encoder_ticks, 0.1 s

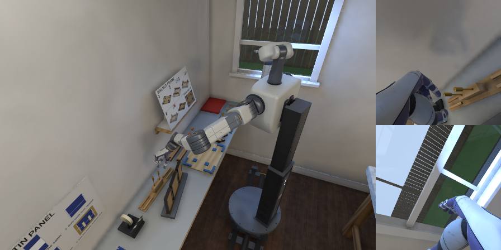R joints 33 15 29 143 -16 -96 102, 444 -499 637, 98 -20 5, -18 -93 -31, 96, tips 15 -12 123, 21 106 124, 4 106 125, -13 107 122, -28 104 102. L joints 57 86 -92 102 27 -64 70, 404 616 208, -26 40 -88, -84 -54 0, 15, tips 15 -25 124, 15 -68 125, 6 -43 75, -10 -40 66, -22 -39 59. Torso joints 890. Base. Camera -433 1087 1245, 60 -52 -61, -69 -72 -6
2429,2216,2376,3672,1869,956,3208,96,15,-12,123,21,106,124,4,106,125,-13,107,122,-28,104,102,2696,3030,1000,3213,2357,1323,2844,15,15,-25,124,15,-68,125,6,-43,75,-10,-40,66,-22,-39,59,890,0,0,2048

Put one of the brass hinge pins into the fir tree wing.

2429,2216,2377,3672,1870,956,3208,96,15,-12,123,21,106,124,4,106,125,-13,107,122,-28,104,102,2680,2972,997,3124,2351,1359,2848,16,15,-26,124,16,-68,125,6,-43,75,-10,-40,67,-22,-39,59,890,0,0,2048
